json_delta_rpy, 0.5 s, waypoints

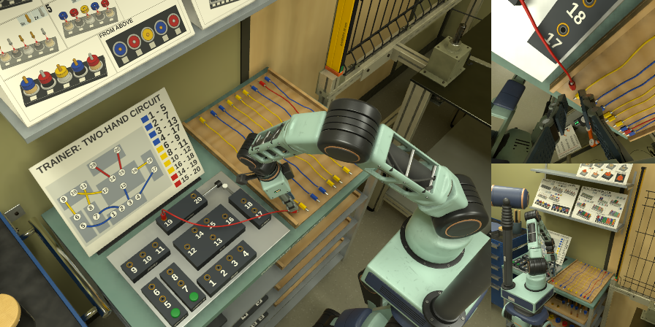R 388 84 79, -21 -34 -92, 85 -52 -1, 23. Base. Camera -25 697 1208, 42 -44 -80, -71 -71 1

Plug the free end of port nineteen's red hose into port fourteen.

{"arm": {"position": {"x": 1.0, "y": -6.2, "z": -29.0}, "rotation": {"roll": 0.2, "pitch": -0.4, "yaw": 12.4}}, "base": {"forward": 0.0, "left": -0.2, "turn_left": 0.0}}
